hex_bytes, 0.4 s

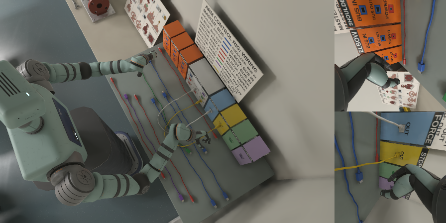R 205 1130 201, 46 66 -60, 77 4 63, 17, tips 13 19 105, 13 61 106, 5 36 62. L -101 1131 745, -26 65 71, -94 -1 -33, 17, tips 13 -19 105, 13 -61 106, 5 -36 62. Base. Camera 2058, 1 95 32, 100 -1 0

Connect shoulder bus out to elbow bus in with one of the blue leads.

99683599C9097D9966C767FE7EB8008008008008008008009777DA9BB6D87EB6D8C7B800800800800800800800800800800800800
